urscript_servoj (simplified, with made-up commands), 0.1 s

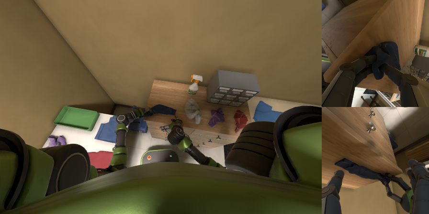R joints -43 -31 127 -47 -75 -68, 354 -88 238, 44 29 -85, -60 80 -3, 126, tips 0 -75 145, 12 74 146, -12 74 147. L joints 4 -12 92 88 -64 82, 472 61 190, 34 -61 -72, 35 -62 70, 0, tips 0 12 145, 12 -5 146, -12 -5 146. Torso joints 728. Base. Camera 95 -5 1015, 46 -4 -89, -8 -100 0
right: servoj([-0.7541, -0.5470, 2.2128, -0.8206, -1.3034, -1.1786])
right: rq_move(0)
right: set_thumb([0.000, -0.075, 0.145])
right: set_index([0.012, 0.074, 0.146])
right: set_middle([-0.012, 0.074, 0.147])
left: servoj([0.0723, -0.2048, 1.6050, 1.5417, -1.1235, 1.4300])
left: rq_move(255)
left: set_thumb([0.000, 0.012, 0.145])
left: set_index([0.012, -0.005, 0.146])
left: set_middle([-0.012, -0.005, 0.146])
set_torso([0.728])
set_base([0.000, 0.000, 0.0000])

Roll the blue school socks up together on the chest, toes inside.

right: set_thumb([0.000, -0.075, 0.146])
right: set_index([0.012, 0.074, 0.147])
right: set_middle([-0.012, 0.073, 0.147])
left: servoj([0.0830, -0.2141, 1.6259, 1.5062, -1.1310, 1.4557])
left: set_thumb([0.000, -0.009, 0.135])
left: set_index([0.012, 0.012, 0.138])
left: set_middle([-0.012, 0.010, 0.138])
set_base([0.000, 0.000, 0.0002])
